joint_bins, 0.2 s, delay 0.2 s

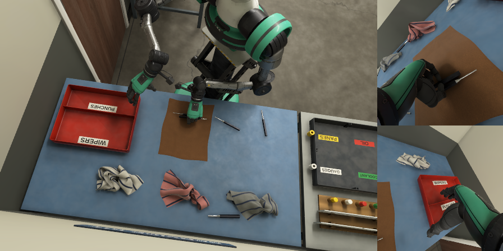R joints 70 19 -68 95 -145 89 -115, 536 12 1030, 0 0 -100, 100 0 0, 96, tips 15 -12 123, 21 106 124, 4 106 125, -13 107 122, -28 104 102. L joints -6 13 -28 119 -28 -93 69, 370 168 827, 1 0 -100, -73 -69 0, 1, tips 18 -35 107, 19 -57 109, 7 -44 65, -10 -42 58, -22 -41 52. Torso joints 330. Base. Camera 769 518 2083, -27 -24 -93, -78 62 7

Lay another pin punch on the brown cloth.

128 128 128 128 128 128 128 255 128 128 128 128 128 128 128 128 128 128 128 128 128 128 128 128 128 128 128 128 128 128 21 128 131 129 128 126 128 128 128 130 128 128 129 128 128 128 128 128 128 128
